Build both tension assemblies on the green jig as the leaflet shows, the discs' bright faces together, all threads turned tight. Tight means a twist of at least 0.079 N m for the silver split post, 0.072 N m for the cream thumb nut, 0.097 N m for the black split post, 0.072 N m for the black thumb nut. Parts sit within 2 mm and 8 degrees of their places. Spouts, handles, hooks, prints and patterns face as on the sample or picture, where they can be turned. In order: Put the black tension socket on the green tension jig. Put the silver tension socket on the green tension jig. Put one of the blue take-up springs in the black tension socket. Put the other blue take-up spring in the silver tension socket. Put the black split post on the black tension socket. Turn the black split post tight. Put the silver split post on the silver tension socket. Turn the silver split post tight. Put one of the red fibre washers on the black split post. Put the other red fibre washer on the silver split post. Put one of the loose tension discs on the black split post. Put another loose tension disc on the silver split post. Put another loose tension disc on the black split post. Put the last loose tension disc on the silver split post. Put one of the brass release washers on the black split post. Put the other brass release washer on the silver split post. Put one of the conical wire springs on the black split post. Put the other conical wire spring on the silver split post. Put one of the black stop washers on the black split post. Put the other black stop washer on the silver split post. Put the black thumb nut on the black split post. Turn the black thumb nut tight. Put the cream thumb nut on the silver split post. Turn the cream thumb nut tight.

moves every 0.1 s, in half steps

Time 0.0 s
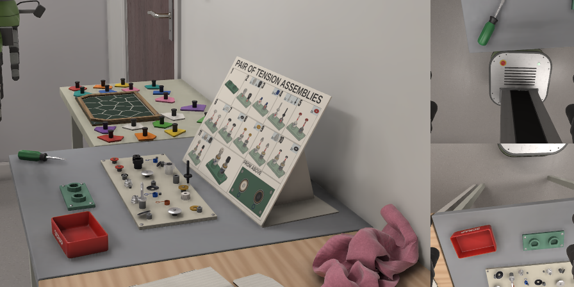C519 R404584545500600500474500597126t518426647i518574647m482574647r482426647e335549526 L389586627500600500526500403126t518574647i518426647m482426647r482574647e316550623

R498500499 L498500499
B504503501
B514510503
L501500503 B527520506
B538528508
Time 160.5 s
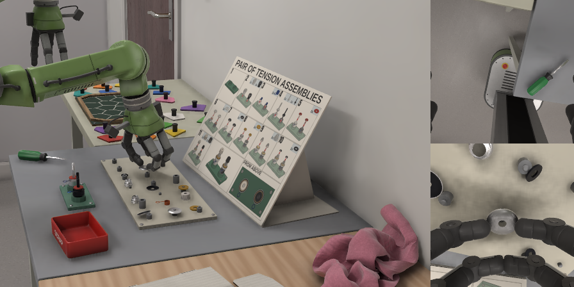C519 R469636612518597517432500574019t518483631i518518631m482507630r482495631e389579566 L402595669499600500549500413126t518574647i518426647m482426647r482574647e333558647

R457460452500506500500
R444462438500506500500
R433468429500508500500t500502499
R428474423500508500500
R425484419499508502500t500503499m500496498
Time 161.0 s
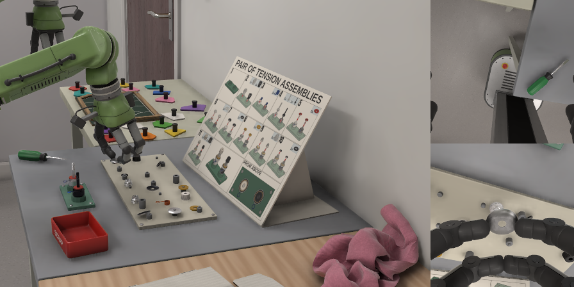C519 R455627596519597516437500578019t518483630i518518631m482507630r482495630e373582557 L402595669499600500549500413126t518574647i518426647m482426647r482574647e333558647

R429492424499508502500i500495498r500504498
R439498435497508501500
R452500447497506501500
R466500463499504502500
R479500477i500496498r500503498
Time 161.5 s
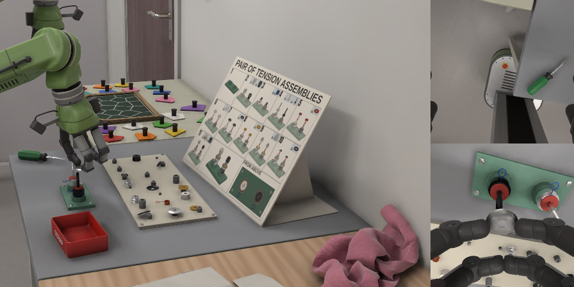C519 R441626581520597515442500581019t518483631i518518631m482507630r482495630e356582551 L402595668500600500549500413126t518574647i518426647m482426647r482574647e333558647

R490500489500502500500i500497499m500497499
hold
hold
Rt500502499i500496498
R497500501
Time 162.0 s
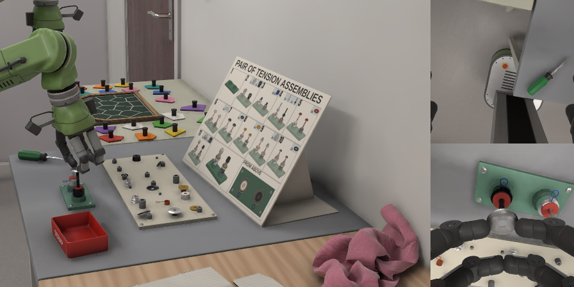C519 R440626579520597514442500582019t518483631i518518631m482507630r482495630e355582551 L402595669499600500549500413126t518574647i518426647m482426647r482574647e333558647

R498502499
R500504500
R500504500
R500504500
R498504499
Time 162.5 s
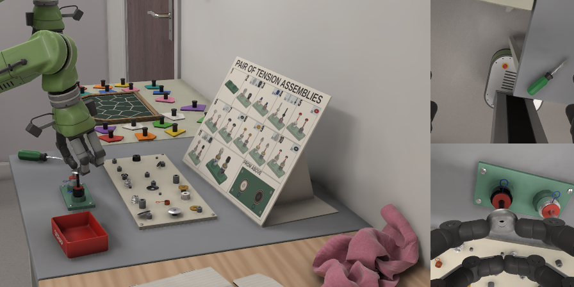C519 R440627580520597514442500582019t518483631i518518631m482507630r482495630e355582551 L402595669500600500549500413126t518574647i518426647m482426647r482574647e333558647

R498504499
R498504499
R498504499
R498504499
R499506502
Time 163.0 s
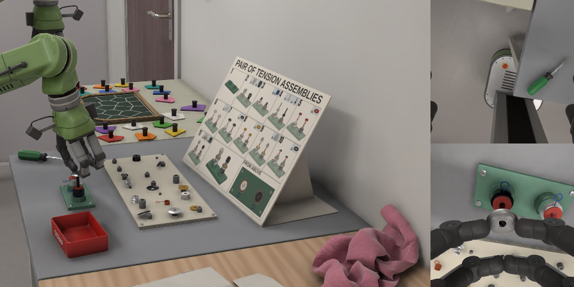C519 R440628579520597514442500582019t518483631i518518631m482507630r482495630e354583550 L402595669500600500549500413126t518574647i518426647m482426647r482574647e333558647

R499510502
R498514499
R498518499
R498520499
R498520499
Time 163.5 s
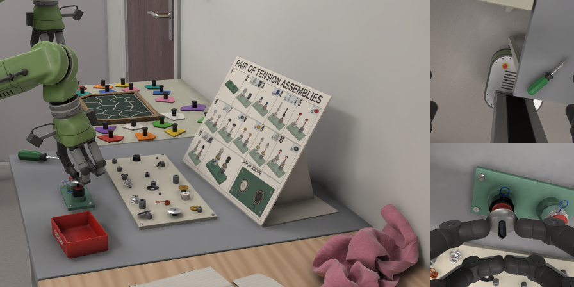C519 R440633580520597514442500582019t518483631i518518631m482507630r482495630e354583550 L402595669500600500549500413126t518574647i518426647m482426647r482574647e333558647

R498516499
R498510499
R498506499
hold
hold
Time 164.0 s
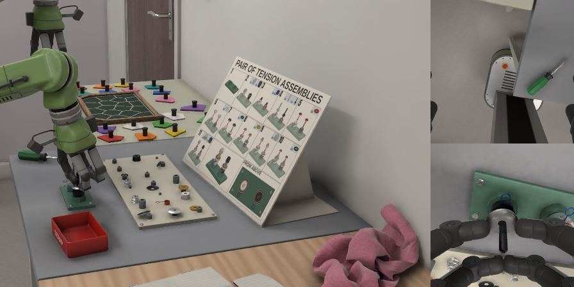C519 R440635579520597514442500582019t518483631i518518631m482507630r482495630e354583550 L402595669500600500549500413126t518574647i518426647m482426647r482574647e333558647

R497500501i500497499m500497499r500502499
Rt500501500i500499500m500499500r500501500
Rt500499500i500501500m500501500r500499500
Rt500498500i500502500r500499500
Rt500497500i500503500m500502500r500498500
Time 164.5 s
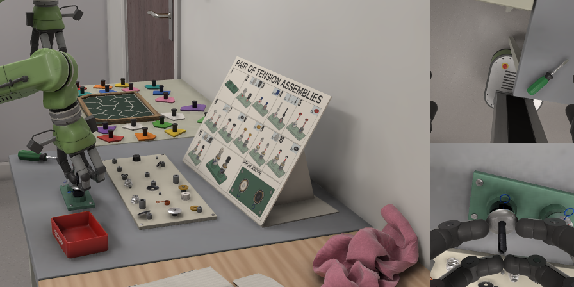C519 R440635580520597514442500582022t518482631i518519631m482508631r482493631e354583550 L402595669500600500549500413126t518574647i518426647m482426647r482574647e333558647

Rt500497500i500503500m500503500r500497500
Rt500494500i500507500m500512500r500488500
Rt500496500m500513500r500486500
Rt500499500i500503500
Ri500499500
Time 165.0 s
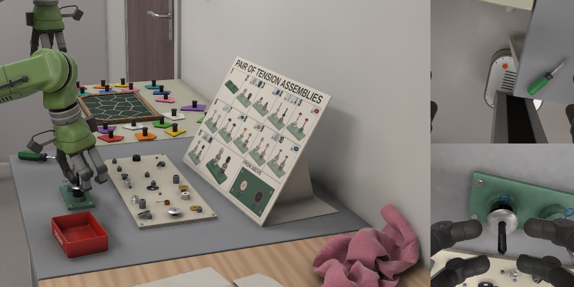C519 R440635580520597514442500582033t518477631i518526631m482521631r482480631e354583550 L402595669500600500549500413126t518574647i518426647m482426647r482574647e333558647

Ri500496500
hold
hold
R498492499
R498484499
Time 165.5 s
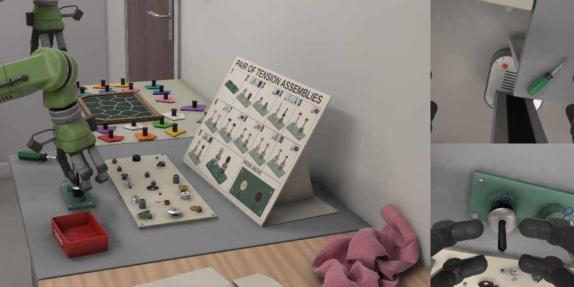C519 R440635579520597514442500582028t518478631i518522631m482522631r482478631e354583550 L402595669500600500549500413126t518574647i518426647m482426647r482574647e333558647

R500472500
R500462500
R506464499
R513476494
R532486489
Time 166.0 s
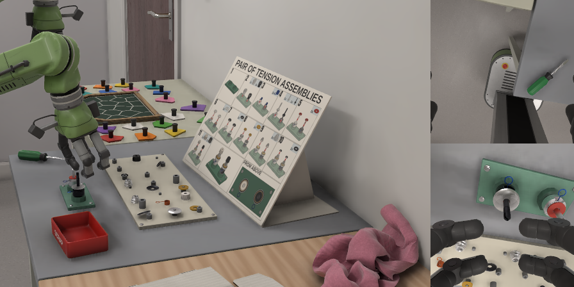C519 R442627579520597514442500582028t518478631i518522631m482522631r482478631e356583551 L402595669500600500549500413126t518574647i518426647m482426647r482574647e333558647

R550496484
R574500475
R592500469
R603500467
R606506464498500499500
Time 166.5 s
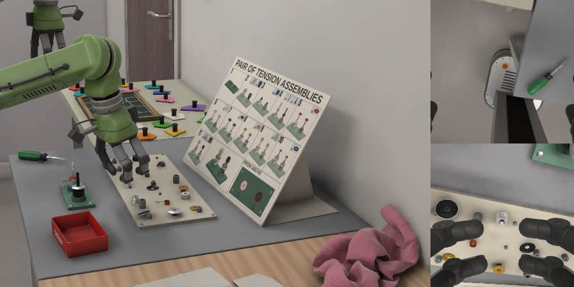C519 R461627573519597515442499582028t518478631i518522631m482522631r482478631e374582554 L402595669500600500549500413126t518574647i518426647m482426647r482574647e333558647

R605518463
R601528466
R586536471
R570538477
R545530483
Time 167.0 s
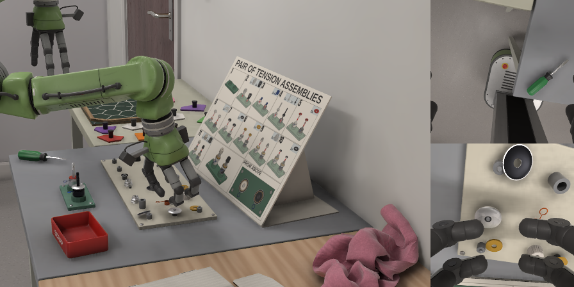C519 R487636564519597514442499582028t518478631i518522631m482522631r482478631e397577554 L402595668500600500549500413126t518574647i518426647m482426647r482574647e333558647

R527518491
R509508496
hold
hold
hold
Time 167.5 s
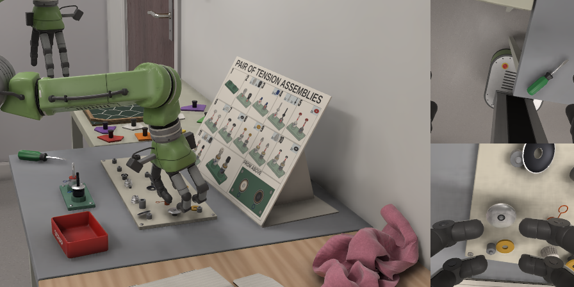C519 R490638563520597514442500582028t518478631i518522631m482522631r482478631e400576553 L402595668500600500549500413126t518574647i518426647m482426647r482574647e333558647

R499500502
R499502502
R497504501
R497508501
R497508501
